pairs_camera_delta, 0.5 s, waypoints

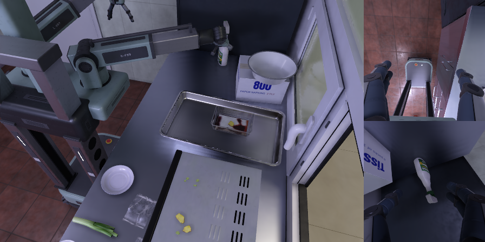R 215 -423 1343, 18 -12 98, -88 -45 11, 89, tips 0 -53 146, 12 53 147, -12 53 147. L -371 -626 1479, 2 67 74, 96 20 -20, 126, tips 0 75 145, 12 -74 147, -12 -74 147. Camera 1776, -2 -67 -74

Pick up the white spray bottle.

R: position x=+23 y=-61 z=+46 rotation rx=+4.8 ry=+4.9 rz=-18.5 grip=+1 thumb thumb_x=+0 thumb_y=+0 thumb_z=+0 index index_x=+0 index_y=+0 index_z=+0 middle middle_x=+0 middle_y=+0 middle_z=+0 | L: position x=+0 y=+0 z=+0
